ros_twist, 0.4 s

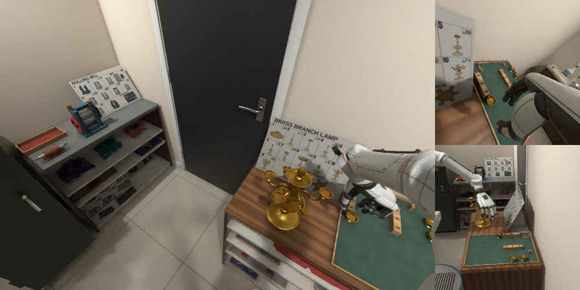R 605 -36 946, -2 2 -100, 53 -85 -3, 51, tips 21 30 177, 34 102 178, 9 103 178, -14 57 94, -30 55 85. Base. Camera 12 201 1591, 63 40 -67, 53 -85 0

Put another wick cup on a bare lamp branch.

twist: {linear: {x: 0.106, y: -0.070, z: -0.146}, angular: {x: -0.01, y: 0.00, z: -0.34}}
gripper: {position: 0.051}
thumb: {thumb_x: 0.000, thumb_y: 0.000, thumb_z: 0.000}
index: {index_x: 0.000, index_y: 0.000, index_z: 0.000}
middle: {middle_x: 0.000, middle_y: 0.000, middle_z: 0.000}
ring: {ring_x: 0.000, ring_y: 0.000, ring_z: 0.000}
little: {little_x: 0.000, little_y: 0.000, little_z: 0.000}
cmd_vel: {linear: {x: 0.000, y: 0.000}, angular: {z: 0.000}}
